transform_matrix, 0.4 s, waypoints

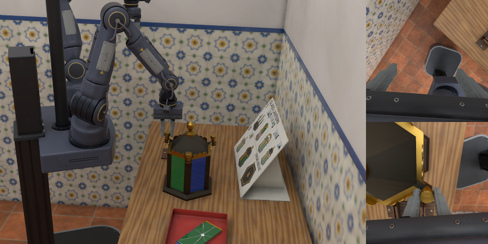R 360 -211 203, 0 0 -100, -97 26 0, 24. L 341 349 471, 0 0 -100, 22 -98 0, 110. Camera -126 -1804 1040, 30 86 -43, 95 -31 4
right matrix: -0.257 -0.966 0.004 0.360 -0.966 0.257 -0.004 -0.211 0.003 -0.005 -1.000 0.203; gripper: 0.024
left matrix: 0.976 0.216 -0.003 0.341 0.216 -0.976 -0.002 0.349 -0.003 0.001 -1.000 0.471; gripper: 0.110

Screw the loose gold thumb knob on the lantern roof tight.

right matrix: -0.265 -0.964 0.003 0.359 -0.964 0.265 -0.004 -0.212 0.003 -0.004 -1.000 0.203; gripper: 0.035
left matrix: 0.976 0.216 -0.003 0.341 0.216 -0.976 -0.002 0.350 -0.003 0.001 -1.000 0.471
